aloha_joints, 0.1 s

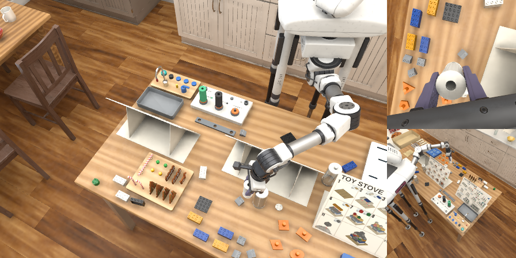R joints -12 112 96 68 61 80 27, 812 -300 1088, 3 -25 -97, -99 -13 0, 39. Torso joints 661. Base. Camera 1329 -351 2249, -55 -14 -82, -14 99 -8
[-0.206, 1.958, 1.679, 1.190, 1.057, 1.391, 0.473, 0.36, 0.661, 0.000, 0.000, 0.000]

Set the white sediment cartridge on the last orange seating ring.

[-0.233, 1.946, 1.515, 1.253, 1.094, 1.519, 0.546, 0.27, 0.660, 0.000, 0.000, 0.000]
